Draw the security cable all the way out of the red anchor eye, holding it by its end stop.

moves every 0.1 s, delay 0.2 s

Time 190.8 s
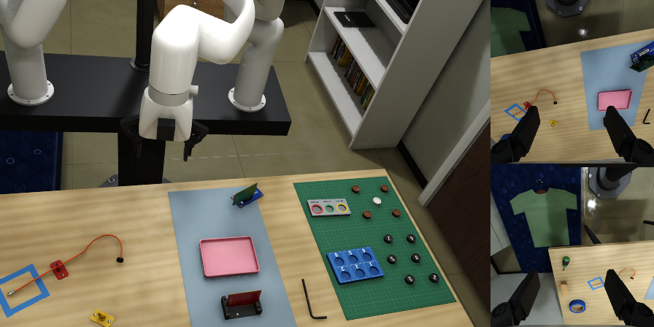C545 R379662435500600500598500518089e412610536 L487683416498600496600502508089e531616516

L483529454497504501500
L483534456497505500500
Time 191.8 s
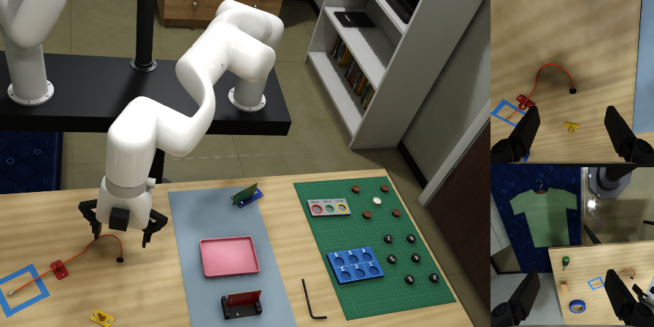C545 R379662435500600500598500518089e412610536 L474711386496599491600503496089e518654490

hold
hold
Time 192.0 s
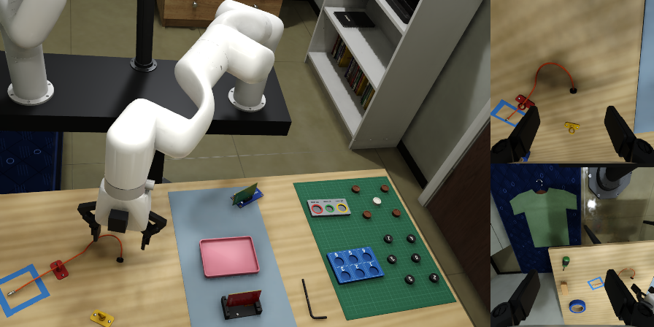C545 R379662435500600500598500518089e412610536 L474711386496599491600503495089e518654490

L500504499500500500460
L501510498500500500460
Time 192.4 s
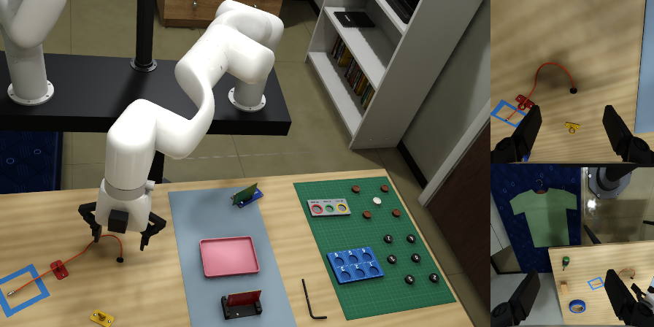C545 R379662435500600500598500518089e412610536 L474713385496599490600503495070e518655489

L500521499
L500520499
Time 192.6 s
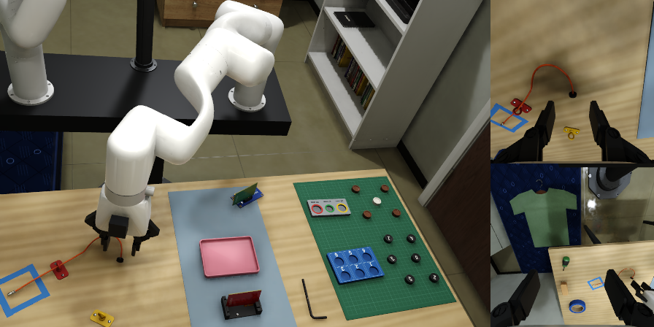C545 R379662435500600500598500518089e412610536 L474717385496599491600503496038e519655489

L500516499
L500513500
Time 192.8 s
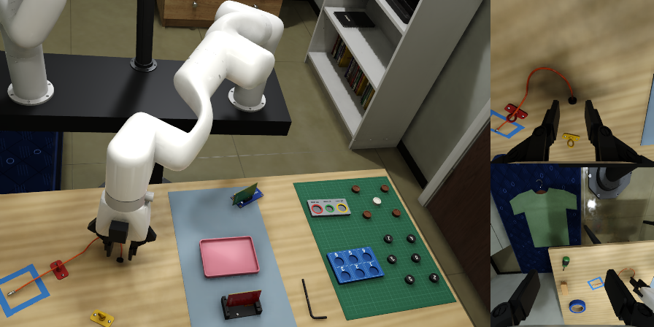C545 R379662435500600500598500518089e412610536 L474721385496599491600503496038e519656489

L500508500
L500506500500499500500
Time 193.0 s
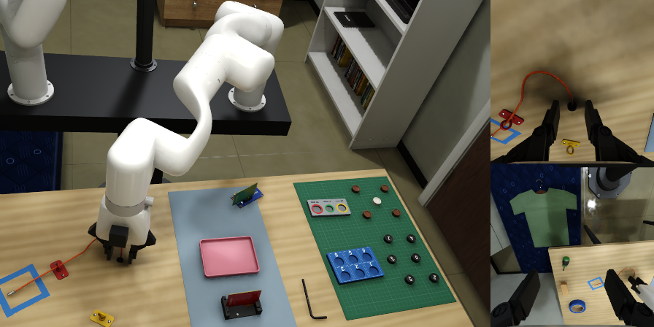C545 R379662435500600500598500518089e412610536 L474723385496599490600503496038e519656489

hold
hold
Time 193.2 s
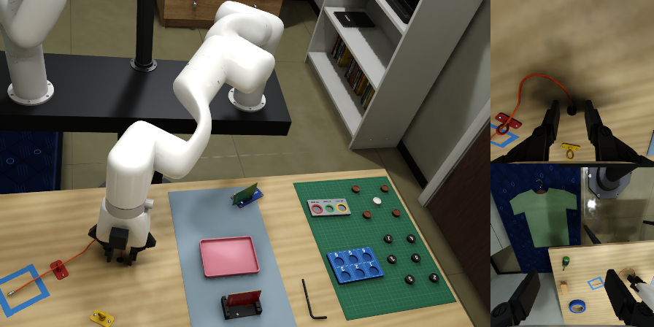C545 R379662435500600500598500518089e412610536 L474725385496599491600503496038e519656489

hold
L500500500500500500463
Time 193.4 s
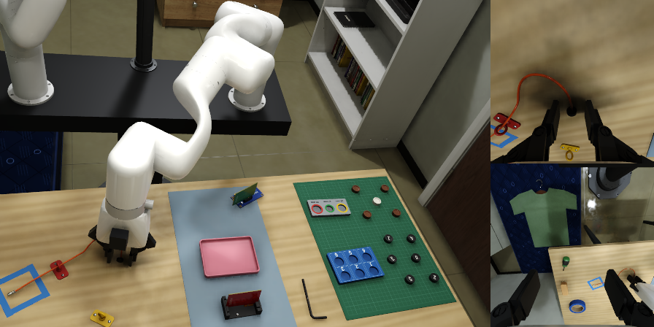C545 R379662435500600500598500518089e412610536 L474725385496599490600503497038e519657489

hold
hold
hold
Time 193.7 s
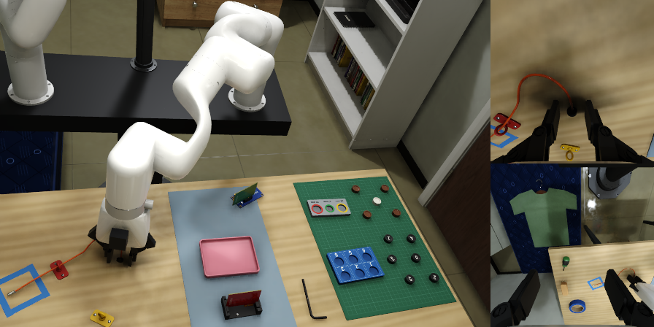C545 R379662435500600500598500518089e412610536 L474725385496599490600503497031e519657489

hold
hold
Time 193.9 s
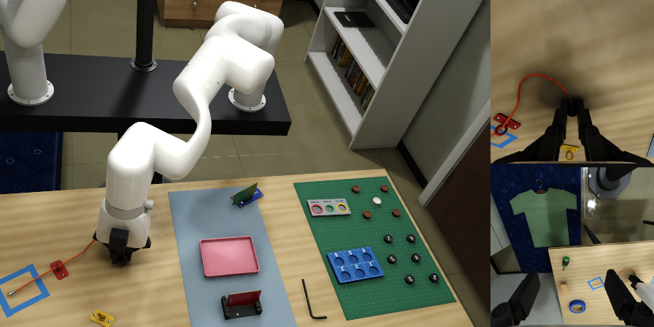C545 R379662435500600500598500518089e412610536 L474725385496599490600503497014e519657489

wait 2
L502497502
L505494505
L510492509
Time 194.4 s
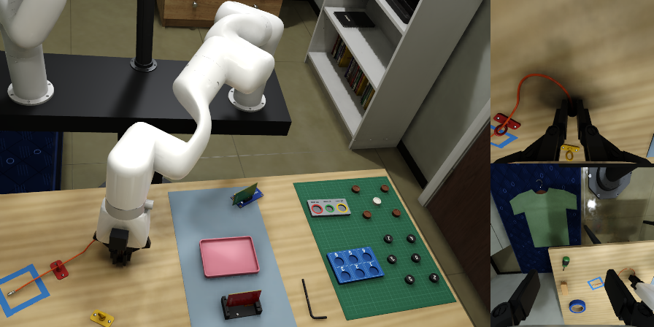C545 R379662435500600500598500518089e412610536 L474725385496599491600503497014e519656489

L515494514
L520498521
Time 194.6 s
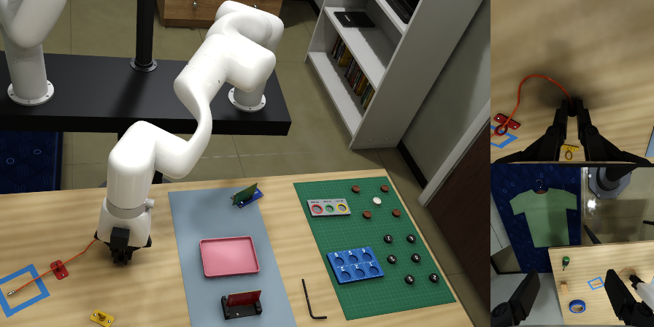C545 R379662435500600500598500518089e412610536 L475723386496599490600503497014e521651490

L525499525e515457520
L528498527
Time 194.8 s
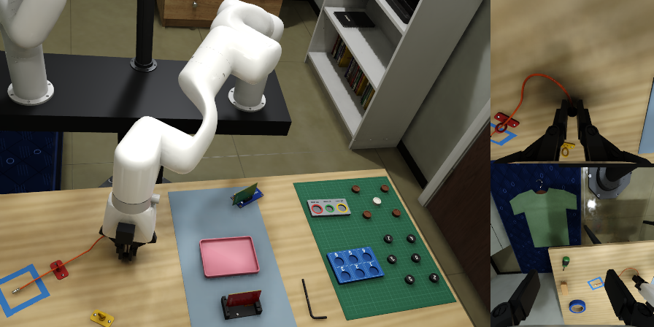C545 R379662435500600500598500518089e412610536 L479723389496599490600503497014e524644492

L529499528
L530501528
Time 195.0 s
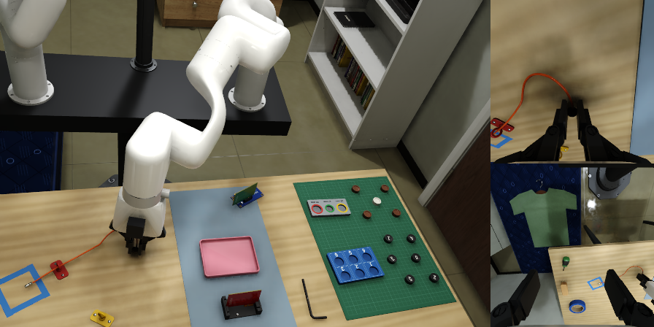C545 R379662435500600500598500518089e412610536 L484722393496599490600504497014e527635497

L529501529
L527501527
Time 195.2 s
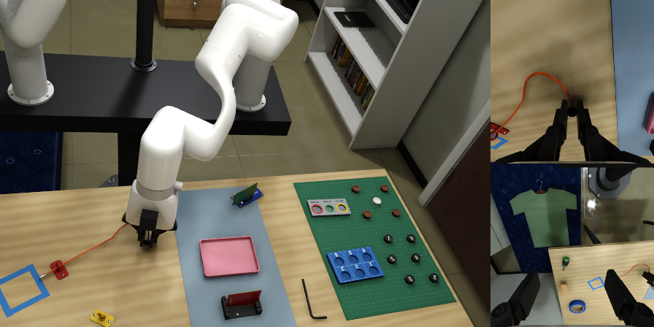C545 R379662435500600500598500518089e412610536 L490722398496599490600503497014e530629501

L527502526
L524503523
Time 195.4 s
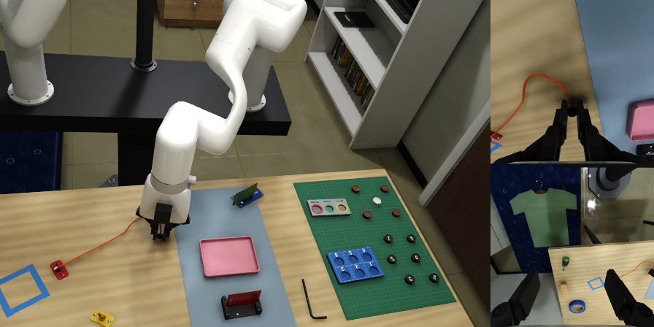C545 R379662435500600500598500518089e412610536 L495722404496599490600503497014e533624504

L519504518
L513504512
